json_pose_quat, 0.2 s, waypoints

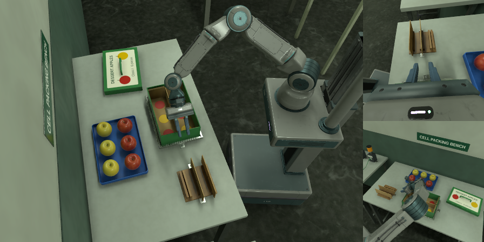R 565 226 127, -22 68 -70, 95 31 0, 26. Base. Camera 554 883 1205, 2 -55 -83, -100 -4 0
{"arm": {"position": [0.565, 0.226, 0.127], "rotation": [0.315, -0.540, -0.746, -0.228], "gripper": 0.026}, "base": [0.000, 0.000, 0.000]}

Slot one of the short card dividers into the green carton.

{"arm": {"position": [0.548, 0.277, 0.123], "rotation": [0.315, -0.540, -0.746, -0.229]}}
